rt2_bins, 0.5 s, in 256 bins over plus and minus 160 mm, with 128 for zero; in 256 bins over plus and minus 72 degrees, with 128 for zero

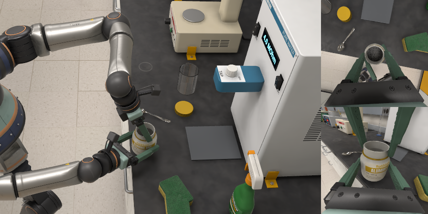R 481 330 57, 8 97 -24, 100 -8 0, 75. L 479 323 113, 18 32 -93, 87 -49 -1, 58. Camera 981 -353 1099, -39 57 -72, 77 63 9

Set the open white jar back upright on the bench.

0 128 128 128 128 128 127 0 128 128 128 128 128 128 101
